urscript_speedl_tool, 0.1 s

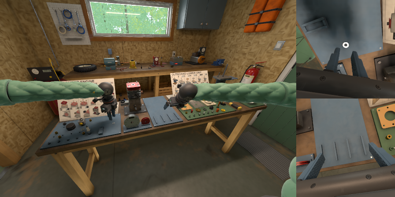R 171 391 563, -14 82 55, 97 0 25, 106. L -249 454 528, 0 100 0, 27 0 96, 28. Base. Camera 517, 0 50 86, 100 0 0

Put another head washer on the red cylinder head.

speedl(in_tool([0.000, 0.000, 0.000, 0.00, 0.00, 0.00]), a=5) # right
rq_move(10) # right
speedl(in_tool([0.000, -0.004, 0.050, 0.00, 0.00, 0.00]), a=5) # left
rq_move(191) # left
set_base([0.000, 0.000, 0.00])
